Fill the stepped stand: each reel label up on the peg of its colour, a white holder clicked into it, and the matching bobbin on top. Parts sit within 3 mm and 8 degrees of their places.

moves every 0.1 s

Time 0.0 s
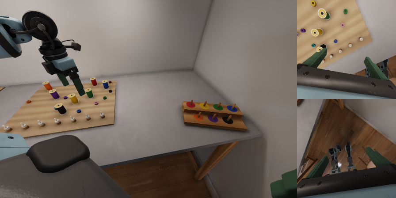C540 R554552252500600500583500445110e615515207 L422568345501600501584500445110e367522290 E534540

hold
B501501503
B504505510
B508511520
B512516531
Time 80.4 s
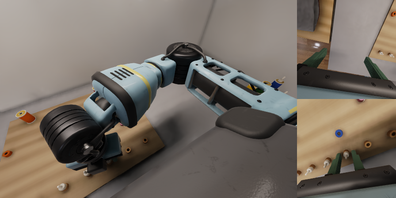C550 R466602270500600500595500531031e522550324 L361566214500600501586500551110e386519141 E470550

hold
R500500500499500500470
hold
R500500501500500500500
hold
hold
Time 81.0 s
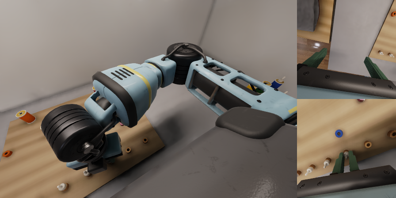C550 R466602270500600500595500531014e522550324 L361566214500600501586500551110e386519141 E470550

R500500500
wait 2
R500487500
R501476502
R509476509500501500500
R519481518500503500500
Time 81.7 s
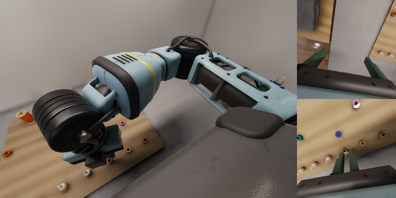C550 R469594273500600500596500530014e524546325 L361566214500600501586500551110e386519141 E470550

R529486527500504500500
R535489533500504500500e549493517
R539492536500504500500e555492514
R540493536500504499500e556495510
R541493535500504499500
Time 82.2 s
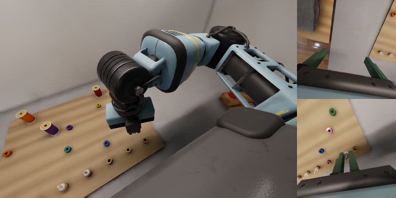C550 R488588291499600500598501522014e550542333 L361566214500600501586500551110e386519141 E470550

R541494534500505500500
R542494533501505500500
R543495532501504499500
R544495530500504499500
R545495529500504499500
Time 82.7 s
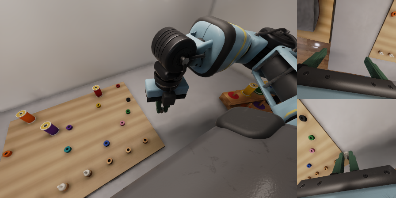C550 R512585308499600500599501514014e583543330 L361566214500600501586500551110e386519141 E470550

R546495528500504500500e556496478
R546495527500505500500
R547495525500505500500
R548495524501504499500
R549495522501504499500
